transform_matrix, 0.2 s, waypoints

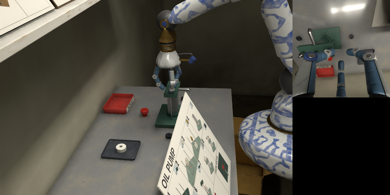R 498 58 193, 1 1 -100, 43 90 1, 34, tips 0 -27 146, 21 12 146, -21 12 146. Base. Camera 116 1060 721, 38 -80 -47, -92 -40 -8
matrix: -0.904 0.427 0.010 0.498 0.428 0.904 0.008 0.058 -0.006 0.011 -1.000 0.193; gripper: 0.034; thumb: 0.000 -0.027 0.146; index: 0.021 0.012 0.146; middle: -0.021 0.012 0.146
base: 0.000 0.000 0.000

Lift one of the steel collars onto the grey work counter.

matrix: -0.850 0.527 0.002 0.505 0.527 0.850 0.004 0.025 0.000 0.005 -1.000 0.207; gripper: 0.030; thumb: 0.000 -0.027 0.147; index: 0.022 0.013 0.147; middle: -0.022 0.013 0.147
